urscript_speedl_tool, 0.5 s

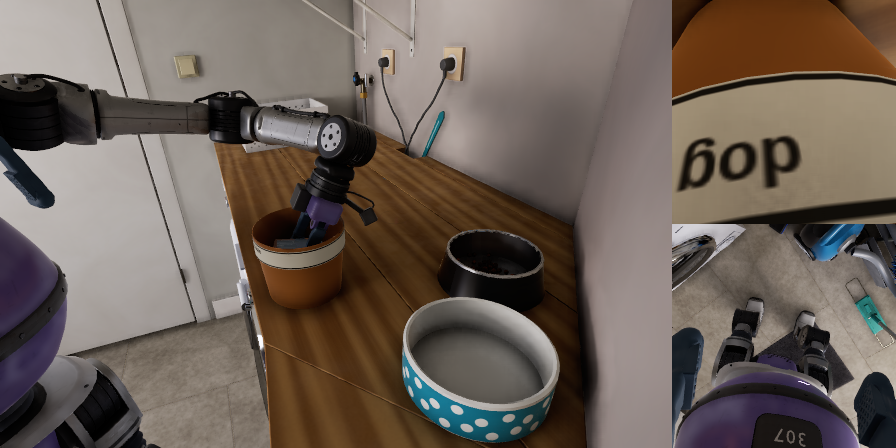R -322 122 280, 0 100 0, -51 0 -86, 100. L -87 337 535, -45 89 -12, 26 0 -97, 56. Camera 398, -3 46 89, 100 6 0

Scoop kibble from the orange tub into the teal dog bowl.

speedl(in_tool([0.000, 0.000, 0.000, 0.00, 0.00, 0.00]), a=5) # right
rq_move(0) # right
speedl(in_tool([0.035, 0.000, -0.017, -0.01, 0.23, -0.01]), a=5) # left
rq_move(127) # left
